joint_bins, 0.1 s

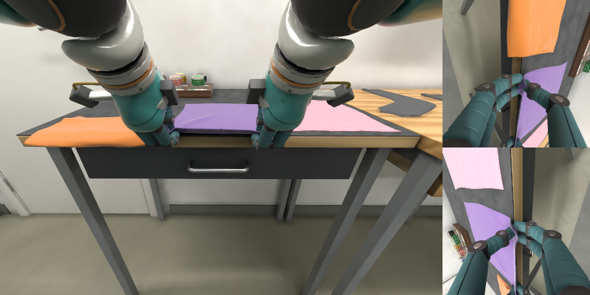R joints 96 51 -83 130 -146 90 104, 489 -76 809, 64 3 -77, -77 -1 -64, 0, tips 0 -9 145, 12 4 144, -12 5 145. L joints 95 54 -82 133 -146 90 104, 486 98 808, 64 0 -77, 77 0 64, 0, tips 0 15 145, 12 2 145, -12 2 146. Torso joints 391. Base. Head 0 29. Camera 188 0 943, 88 0 -48, 0 -100 0

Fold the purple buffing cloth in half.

128 128 129 129 129 130 129 0 128 129 127 128 128 128 128 127 127 128 128 129 130 129 130 129 1 128 127 127 128 128 128 128 128 128 128 128 128 128 128 128
